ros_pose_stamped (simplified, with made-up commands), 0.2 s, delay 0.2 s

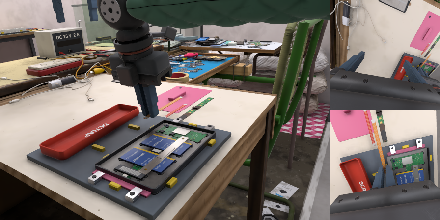R 662 118 53, 20 -2 -98, -11 -99 0, 8. L 778 399 235, 0 0 -100, 0 -100 0, 110. Camera 239 -161 253, 80 46 -37, 48 -88 -6
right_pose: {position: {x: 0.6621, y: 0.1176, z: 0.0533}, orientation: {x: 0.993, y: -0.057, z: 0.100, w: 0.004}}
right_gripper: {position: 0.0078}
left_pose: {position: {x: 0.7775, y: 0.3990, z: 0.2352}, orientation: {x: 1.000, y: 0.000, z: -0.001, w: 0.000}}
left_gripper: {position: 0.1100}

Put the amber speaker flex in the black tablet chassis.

right_pose: {position: {x: 0.5675, y: 0.0867, z: 0.0535}, orientation: {x: 0.994, y: -0.053, z: 0.094, w: 0.005}}
right_gripper: {position: 0.0002}
left_pose: {position: {x: 0.7774, y: 0.3992, z: 0.2350}, orientation: {x: 1.000, y: 0.000, z: 0.000, w: 0.000}}
